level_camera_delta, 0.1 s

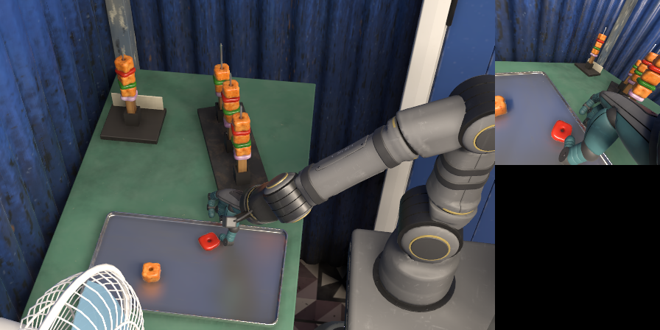R -58 995 761, -38 91 -15, -37 0 93, 27, tips 13 12 90, 13 67 92, 6 36 62. Base. Camera 1814, 0 74 68, 100 0 0

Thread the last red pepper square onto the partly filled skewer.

R500510499500499500501t500500500i500500500m500500500 B500500500
